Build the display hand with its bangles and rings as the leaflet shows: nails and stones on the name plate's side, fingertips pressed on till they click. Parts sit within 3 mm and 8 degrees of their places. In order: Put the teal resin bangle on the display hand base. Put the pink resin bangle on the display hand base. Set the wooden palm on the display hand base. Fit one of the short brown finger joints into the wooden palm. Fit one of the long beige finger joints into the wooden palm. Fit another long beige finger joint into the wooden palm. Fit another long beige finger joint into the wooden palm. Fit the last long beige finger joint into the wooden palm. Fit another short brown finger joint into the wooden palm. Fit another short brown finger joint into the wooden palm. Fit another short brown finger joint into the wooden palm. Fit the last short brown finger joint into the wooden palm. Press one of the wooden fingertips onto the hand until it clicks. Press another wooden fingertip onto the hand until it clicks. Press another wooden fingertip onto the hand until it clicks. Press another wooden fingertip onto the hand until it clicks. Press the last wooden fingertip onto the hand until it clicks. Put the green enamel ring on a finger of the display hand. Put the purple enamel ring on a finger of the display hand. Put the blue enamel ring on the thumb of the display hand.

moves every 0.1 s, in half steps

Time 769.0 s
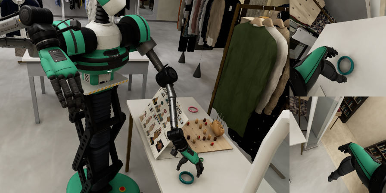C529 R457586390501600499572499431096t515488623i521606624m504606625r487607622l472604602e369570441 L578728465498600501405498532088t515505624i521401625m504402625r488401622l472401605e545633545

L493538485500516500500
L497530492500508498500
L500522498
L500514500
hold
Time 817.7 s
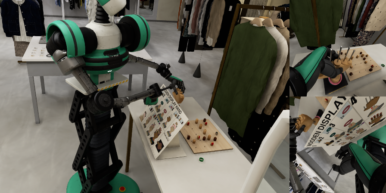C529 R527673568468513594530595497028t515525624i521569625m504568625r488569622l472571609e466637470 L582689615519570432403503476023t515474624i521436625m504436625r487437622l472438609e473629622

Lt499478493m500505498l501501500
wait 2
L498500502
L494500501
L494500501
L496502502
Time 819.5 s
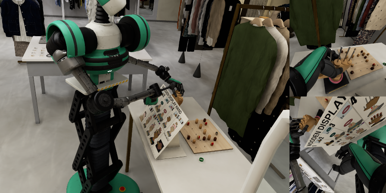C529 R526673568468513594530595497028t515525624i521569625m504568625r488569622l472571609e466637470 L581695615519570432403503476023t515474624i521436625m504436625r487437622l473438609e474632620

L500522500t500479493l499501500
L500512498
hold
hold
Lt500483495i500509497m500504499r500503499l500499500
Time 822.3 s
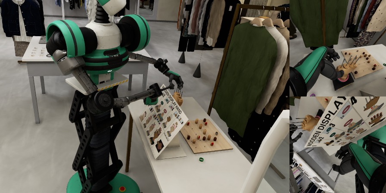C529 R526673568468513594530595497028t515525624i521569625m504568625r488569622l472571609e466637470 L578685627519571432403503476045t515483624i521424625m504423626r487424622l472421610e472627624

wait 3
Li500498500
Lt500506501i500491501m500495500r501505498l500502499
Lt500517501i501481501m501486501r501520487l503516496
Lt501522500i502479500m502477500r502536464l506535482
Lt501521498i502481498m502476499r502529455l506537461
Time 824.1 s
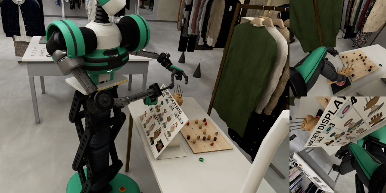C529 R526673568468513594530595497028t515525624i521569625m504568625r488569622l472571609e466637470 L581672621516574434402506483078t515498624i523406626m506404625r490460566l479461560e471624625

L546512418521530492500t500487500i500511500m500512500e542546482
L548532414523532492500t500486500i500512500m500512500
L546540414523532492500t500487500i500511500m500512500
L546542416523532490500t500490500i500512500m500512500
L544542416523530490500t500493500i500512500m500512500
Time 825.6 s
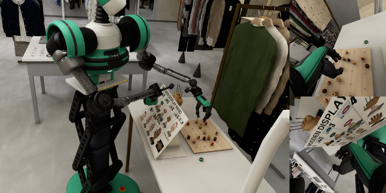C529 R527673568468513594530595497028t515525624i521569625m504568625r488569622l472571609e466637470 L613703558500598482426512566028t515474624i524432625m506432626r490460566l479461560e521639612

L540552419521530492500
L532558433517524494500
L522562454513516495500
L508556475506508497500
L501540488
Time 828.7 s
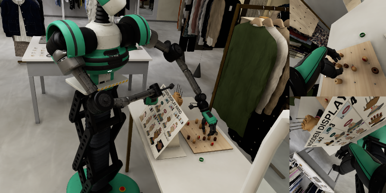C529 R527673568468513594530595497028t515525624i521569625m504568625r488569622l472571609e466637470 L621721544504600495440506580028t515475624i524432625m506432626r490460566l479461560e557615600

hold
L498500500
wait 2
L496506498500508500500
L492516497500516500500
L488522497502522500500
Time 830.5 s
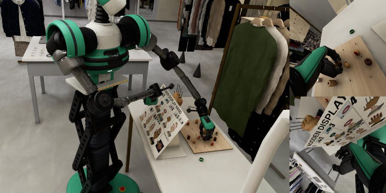C529 R527673568468513594530595497028t515525624i521569625m504568625r488569622l472571609e466637470 L618730543503600495455506589020t515471624i523435625m506437625r490460566l479461560e553626592

Lt500497500i500504500m500504500
Lt500497500i500504500m500504500
Lt500497500i500504500m500505500
Lt500497500i500504500m500505500
Lt500501500i500504500m500499500
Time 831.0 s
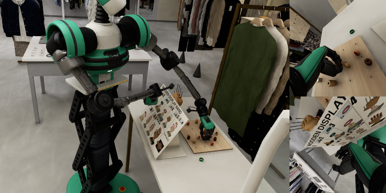C529 R527673568468513594530595497028t515525624i521569625m504568625r488569622l472571609e466637470 L618730543503600495455506589013t515469624i524441625m506441626r490460566l479461560e553626592

Lt500499500i500499500m500502499
Lt500494498i500501499m500504498r500500499l500500499
Lt500490497i499502499m500506498r500500497l501500497
Lt500490497i499503499
Lm499506498r500500497l501499497
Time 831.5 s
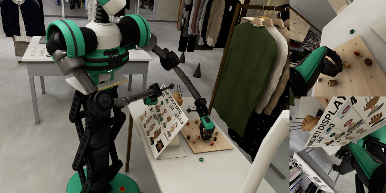C529 R527673568468513594530595497028t515525624i521569625m504568625r488569622l472571609e466637470 L618730543503600495455506589011t516467624i523442625m507441626r490460563l479461557e553626592

Lt500494499r500500497l501500498
Lm500505498l500500498
Lm500505498r500500497l500500498
Lt499493498i500501500l500500498
L500498500
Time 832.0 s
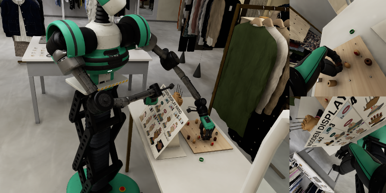C529 R527673568468513594530595497028t515525624i521569625m504568625r488569622l472571609e466637470 L618730543503600495455506589011t516468624i523442625m506442626r490460559l479460554e553626592

L500490500r500499498l500499498e497500510
L500482502e496494522
L493474515500496500500e496480542
L488470525500494500500r499499499l500499499
L488478521
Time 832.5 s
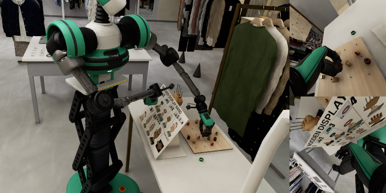C529 R527673568468513594530595497028t515525624i521569625m504568625r488569622l472571609e466637470 L617725547503600495453506588011t516468624i523442625m506441626r490459557l478459552e552622600

L493490509
Lt499492498i500502499r500498499
hold
hold
Lt499494498i500501500
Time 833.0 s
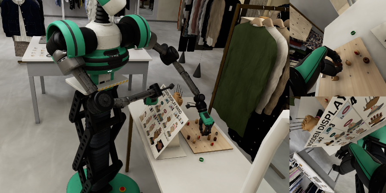C529 R527673568468513594530595497028t515525624i521569625m504568625r488569622l472571609e466637470 L616724547503600495453506588010t515467624i523442624m506441626r490457556l478459551e552621601

Le490514503
L498500498e482522504
Le478526504
Le480524502
Le478524500
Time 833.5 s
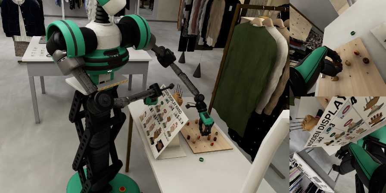C529 R527673568468513594530595497028t515525624i521569625m504568625r488569622l472571609e466637470 L616724547503600495453506588011t515468624i524442625m506441626r490457556l478459551e548625602

L498500500e478526500
Le476528498
L498502498e474532494
Le479526492
hold
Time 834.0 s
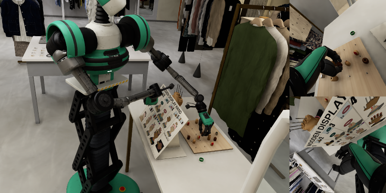C529 R526673568468513594530595497028t515525624i521569625m504568625r488569622l472571609e466637470 L616724547503600495452506588011t515468624i524442625m506441626r490457556l478459551e543632601

L500498500
hold
hold
L498496504500498500500
L485474529500492500500
L470450557500486500500
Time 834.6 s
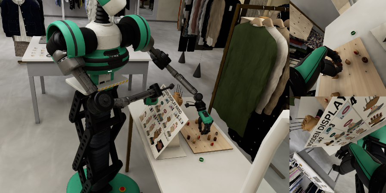C529 R527673568468513594530595497028t515525624i521569625m504568625r488569622l472571609e466637470 L615721550504600496449506586011t515468624i524442625m506441626r490457556l478459551e542631605

L461432575498482500500
L457430574498482500500t500492498i499502499m500506497
L462438565498484502500t500491498e501390570
L467448551500488502500t500490497i499503499m500507497e501404548
L474456544500488502500i500502499e493428535
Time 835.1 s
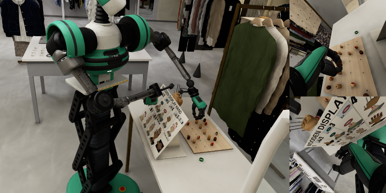C529 R526673568468513594530595497028t515525624i521569625m504568625r488569622l472571609e466638470 L606706566504600495439506579010t515467624i523443624m507441626r490457556l478459551e540607626

L472456542500488502500e475446536
L470454545500488502500e454464540
L469452547500488502500e421496545
L466446557500486500500e383530545
L462436567500484500500e356548537
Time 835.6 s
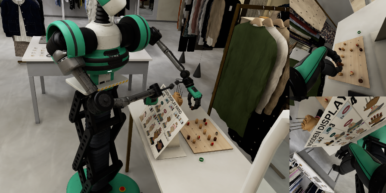C529 R527673568468513594530595497028t515525624i521569625m504568625r488569622l472571609e466637470 L598694578505600495430506572010t516467624i524443624m507441626r490457556l478459551e525602636

L457430576500482500500e351546522
L455428576500480502500e361540505
L457432574500480502500e374540490
L459432572500482502500e388544477
L462444565500484502500e407546469
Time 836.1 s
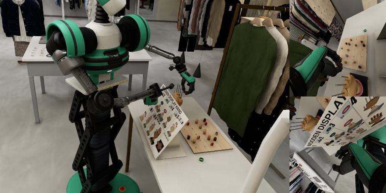C529 R526673568468513594530595497028t515525624i521569625m504568625r488569622l472571609e466637470 L588676597505600496420506560010t516467624i524443624m507441626r490457556l478459551e491612638

L467456555500486502500e427544465
L476480538500490502500e455538470
L488502521e478532476
L495514506t500492498e493522485
Lt499494498i499500500m499506497
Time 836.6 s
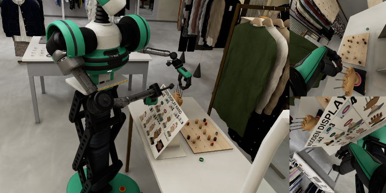C529 R526673568468513594530595497028t515525624i521569625m504568625r488569622l472571609e466637470 L584674604505600496417506555010t516467624i523443624m507441626r490457556l478459551e481621631

hold
hold
Li500501500m500505498
hold
hold
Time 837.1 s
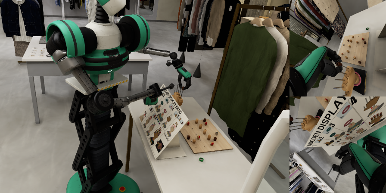C529 R526673568468513594530595497028t515525624i521569625m504568625r488569622l472571609e466637470 L584674604505600497417506555011t515468624i523442625m506441625r490457556l478459551e481621631

L500506500502500498500e497510494
L498514498e493520485
L496516496e494524481
L498514498e496522484
L500514500e498522484
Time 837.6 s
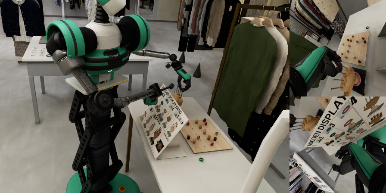C529 R526673568468513594530595497028t515525624i521569625m504568625r488569622l472571609e466637470 L584677604506600498417506555011t515468624i523442625m506441626r490457556l478459551e480625628

L500514500e500520484
Le499512490
hold
R500500500
hold
hold
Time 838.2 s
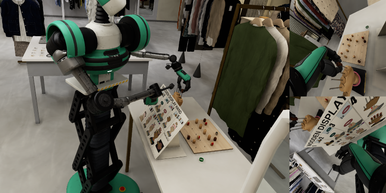C529 R527673568468513594530595497028t515525624i521569625m504568625r488569622l472571609e466637470 L584678604506600498417506555011t515468624i523442625m506441626r490457556l478459551e480628626

L500520498e500520484
L500542498e499536468
L498556498e501536468
L498552498
L498540498
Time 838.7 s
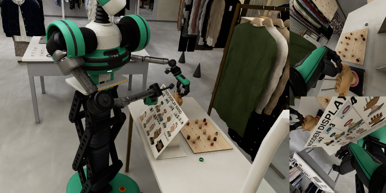C529 R527673568468513594530595497028t515525624i521569625m504568625r488569622l472571609e466637470 L584688604505600497417506555011t515468624i523442625m506442626r490457556l478459551e480634621

L500526500
L500512500t499497499i501499500m500504498r500500501
Lt499496499r500501502l501500501
Lt499495499i500501500
Lt500496499i499500500l500501502
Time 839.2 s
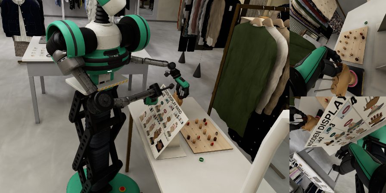C529 R527673568468513594530595497028t515525624i521569625m504568625r488569622l472571609e466637470 L584691604506600498417506555011t515468624i524442625m506442625r490458558l479459552e480635620

Lr500500501
Lt500498500i500499500m500502499l500500501
Lt499500500i501500500m500500501r500500499l500499499
Lt500501500i501499500m500499500r500500499
Lt500502500i500498500m500498500
Lt500502500i500497500m500498499
Lt500503500i500497500m500497500l501500500
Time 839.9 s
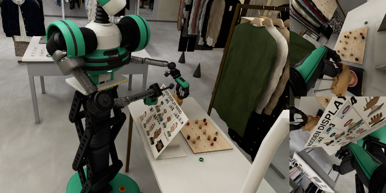C529 R527673568468513594530595497028t515525624i521569625m504568625r488569622l472571609e466637470 L584691604506600498416506555017t515471624i524439625m506439625r490458558l478458552e480635620

Lt500501500i500497500m500495500r500500502l501501502
Li500497501l501502503
L500498500i500497501r500503504l500501502
Lr500503504l501502503
L500498500l501502503
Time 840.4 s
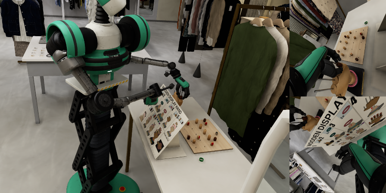C529 R527673568468513594530595497028t515525624i521569625m504568625r488569622l472571609e466637470 L584691604506600498416506555022t515472624i524435625m507435625r490461563l479461556e480635620

L500498500r500500502
L500484500r500500502l500500502
L500460500r500499501
L500430500r500499501
L500404502500502500500r500499501l500499501
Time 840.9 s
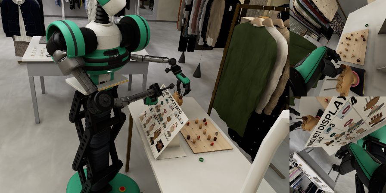C529 R527673568468513594530595497028t515525624i521569625m504568625r488569622l472571609e466637470 L584681604506600498417506555022t515472624i524435625m507434625r490460565l479462559e479633622

L511416489500504500500t500503500i500497500m500497500
L533458469500506500500
L551510449500508500500i500497500
L560548439498508502500
L562570436500508500500
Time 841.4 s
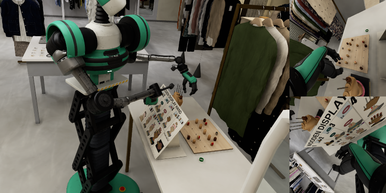C529 R527673568468513594530595497028t515525624i521569625m504568625r488569622l472571609e466637470 L594679593505600497420506559028t515475624i524432626m507432625r490460566l479461559e489633624

L562576436500506500500
L560576435500506498500
L560576435500506498500
L560578435500508498500
L562578436500508498500
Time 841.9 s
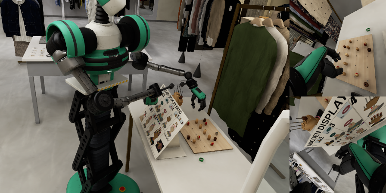C529 R526673568468513594530595497028t515525624i521569625m504568625r488569622l472571609e466637470 L609699577504600496424506564028t515475624i524432626m507432625r490460566l479461559e508640616

L562576436500506498500
L562574436500506498500
L556568441500506498500
L547560448500506498500
L534546461
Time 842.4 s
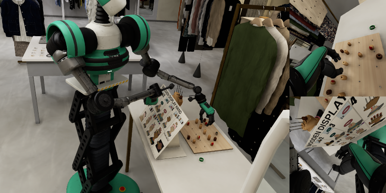C529 R527673568468513594530595497028t515525624i521569625m504568625r488569622l472571609e466637470 L623716563504600496427506568028t515475624i524432626m507432625r490460566l479461559e526644601

L523530474500502498500
L511516485
L505506492
hold
L500500500
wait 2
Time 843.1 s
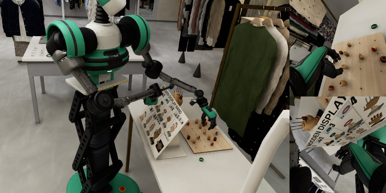C529 R527673568468513594530595497028t515525624i521569625m504568625r488569622l472571609e466637470 L625719560505600496427506568028t515475624i524432626m507432625r490460566l479461559e530644596

L498514500
L496528502
L496534502500502502500
L498530502
L498522500500500500500
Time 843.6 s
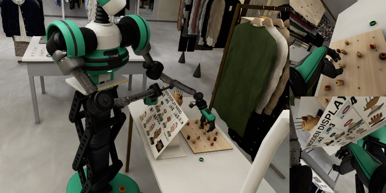C529 R527673568468513594530595497028t515525624i521569625m504568625r488569622l472571609e466637470 L625725561504600496428506569028t515475624i524432626m507432625r490460566l479461559e532644593

L498516500
hold
L500502500
hold
Lt500495500i500506500m500505500
hold
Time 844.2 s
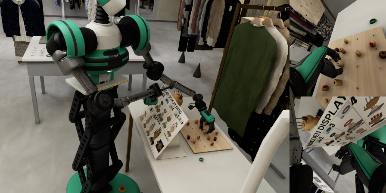C529 R527673568468513594530595497028t515525624i521569625m504568625r488569622l472571609e466637470 L624727561504600496427506568026t515474624i524433626m507433625r490460566l479461559e532644591

Lt500495500i500506500m500505500
Lt500496500i500506500m500505500
Lt500496500i500506500m500505500
Lt500496500i500505500m500506500
Lt501498499i499502499m500501499
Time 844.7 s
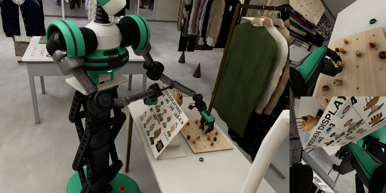C529 R527673568468513594530595497028t515525624i521569625m504568625r488569622l472571609e466637470 L624727561504600496427506568013t515469625i524441626m507441626r490460566l479461559e532644591

Lt501494498i499504498m500501498r500500499l500500499
Lt502489497i499506498m499502498r500500497l500500497
Lt501488497i499506498m499504499l501500497
Li499507498r500500497
Lt502490497i498509497m500503499r500500497l501499498
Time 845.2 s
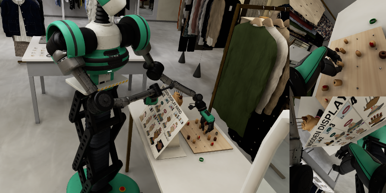C529 R527673568468513594530595497028t515525624i521569625m504568625r488569622l472571609e466637470 L624727561504600496427506568010t514466624i524440626m506443624r490460563l479461556e532644592

Lt502494499i498508498m500501500l500500498
Lr500500497l500500498
Lt502493498l500500498
L500498500i499506498r500499497l500499498
L500488500
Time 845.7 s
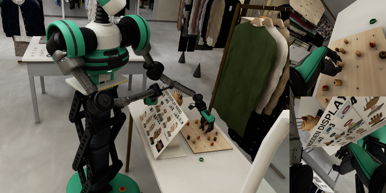C529 R527673568468513594530595497028t515525624i521569625m504568625r488569622l472571609e466637470 L624727561504600496427506568010t514467624i524441626m506443625r490460559l479460553e532644592

L500474500
L498458502500498500500i499507497r499499499l500499499
L491446509500494500500
L475436528500492500500
L457432548500490500500t502491498i498507498r500498499
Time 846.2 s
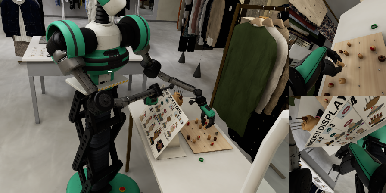C529 R527673568468513594530595497028t515525624i521569625m504568625r488569622l472571609e466637470 L622716563505600496425506566010t514467624i525441625m506443625r490459557l478459552e526644600

L446430561498488500500t503490497i498508498m500502499
L444428565498488502500t503489497e424488559
L444428565498488502500i498509497l500500499e425484551
L446428563500488502500
L444430563500488502500
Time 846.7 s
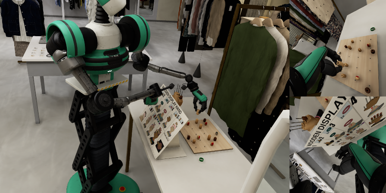C529 R527673568468513594530595497028t515525624i521569625m504568625r488569622l472571609e466637470 L609698579505600496419507558010t514467624i524441626m506443624r490457556l478459551e508640615

L446430565500488502500
L444430565500486502500
L444428565500486500500
L444428565500488500500
L444428565498488502500
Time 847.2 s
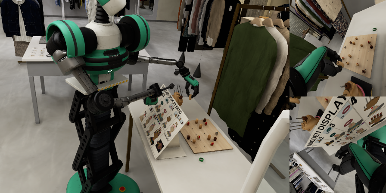C529 R527673568468513594530595497028t515525624i521569625m504568625r488569622l472571609e466637470 L595680595506600497413507549010t514467624i524441626m506443624r490457556l478459551e490634623

L446428565498488502500
L448432563500488502500e444490495
L455444556500490502500e456506480
L462462545500492502500e466508481
L477486528
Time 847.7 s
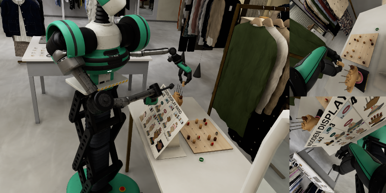C529 R526673568468513594530595497028t515525624i521569625m504568625r488569622l472571609e466637470 L583665609506600497409507540010t514467624i524441626m506444624r490457556l478459551e477631622

L489508513500498502500
L498512504
hold
hold
L500500500
Li498510496
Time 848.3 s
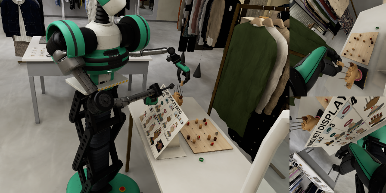C529 R527673568468513594530595497028t515525624i521569625m504568625r488569622l472571609e466637470 L582666611505600497408506540010t514467624i524441626m506444624r490457556l478459551e476631621

hold
hold
L500506502496500500500
L502514504492500499500
L500518504
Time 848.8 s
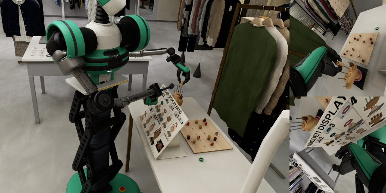C529 R527673568468513594530595497028t515525624i521569625m504568625r488569622l472571609e466637470 L582667611505600495408507540010t514467624i525441626m506444624r490457556l478459551e476632621

L500516502
L500514500
L500512498
hold
hold
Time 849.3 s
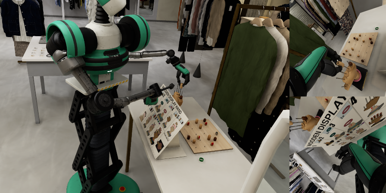C529 R527673568468513594530595497028t515525624i521569625m504568625r488569622l472571609e466637470 L582671611505600494408507539010t514467624i525441626m506444624r490457556l478459551e476633620

L500500500
hold
hold
L500516500
L500534500
L498548498
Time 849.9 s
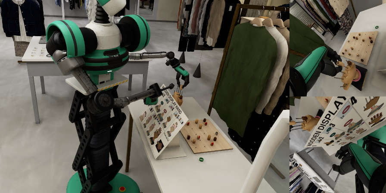C529 R527673568468513594530595497028t515525624i521569625m504568625r488569622l472571609e466637470 L582675611505600494408507539010t514467624i525441626m506444624r490457556l478459551e476634619

L498552498
L500550498
L500542500
L500530500
L500520498
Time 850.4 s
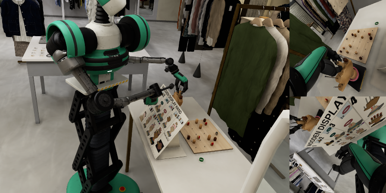C529 R527673568468513594530595497028t515525624i521569625m504568625r488569622l472571609e466637470 L582686611505600494408508539010t514467624i524441626m506444624r490457556l478459551e476636616

hold
L500502500
Lt503493498i498507498m501500500
hold
hold
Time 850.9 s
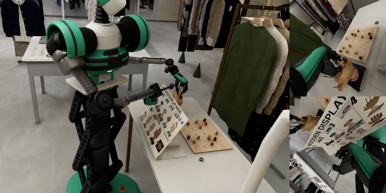C529 R527673568468513594530595497028t515525624i521569625m504568625r488569622l472571609e466637470 L582686611506600494408508539010t515467624i524441626m506443624r490457556l478459551e476637616

Lt501496499i499504499
Lt499500500i501500500m499500500
Lt499501500i500499500m499499500
Lt500501500i500499500m500498500
L500498500t500502500i500498500m500497500
